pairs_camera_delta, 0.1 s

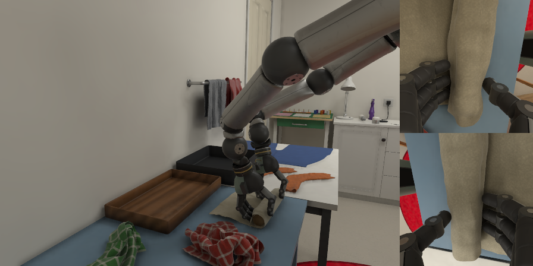R 266 228 1014, 19 97 -14, -84 24 49, 42, tips 0 -30 144, 23 29 146, 0 30 146, -23 29 146. L 193 254 887, 37 91 20, 84 -23 -50, 44, tips 0 31 145, 23 -30 147, 0 -30 147, -23 -29 146. Camera 448, 0 -98 -19

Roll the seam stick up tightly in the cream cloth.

R: position x=-3 y=-1 z=+2 rotation rx=+1.8 ry=-0.1 rz=+2.9 grip=+10 thumb thumb_x=+0 thumb_y=-5 thumb_z=+0 index index_x=+0 index_y=+4 index_z=+0 middle middle_x=+0 middle_y=+5 middle_z=+0 ring ring_x=+0 ring_y=+5 ring_z=+0 | L: position x=-3 y=+0 z=+1 rotation rx=+1.4 ry=-0.6 rz=+3.1 grip=+8 thumb thumb_x=+0 thumb_y=+5 thumb_z=+0 index index_x=+0 index_y=-4 index_z=+0 middle middle_x=+0 middle_y=-3 middle_z=-1 ring ring_x=+0 ring_y=-7 ring_z=+0
